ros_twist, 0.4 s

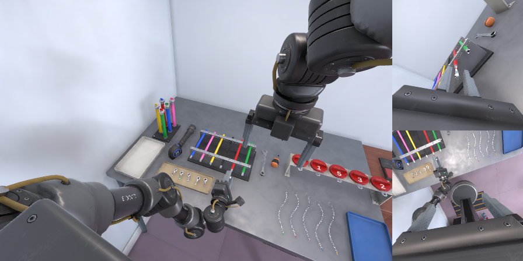R 456 28 470, 0 0 -100, 0 -100 0, 110. L 619 146 73, 99 10 -8, -4 -36 -93, 26. Camera 123 40 796, 64 35 -68, 48 -88 0

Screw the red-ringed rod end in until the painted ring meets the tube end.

right_twist: {linear: {x: 0.000, y: 0.000, z: 0.000}, angular: {x: 0.00, y: 0.00, z: 0.00}}
right_gripper: {position: 0.110}
left_twist: {linear: {x: 0.000, y: -0.001, z: -0.001}, angular: {x: -1.62, y: -0.16, z: 0.13}}
left_gripper: {position: 0.026}
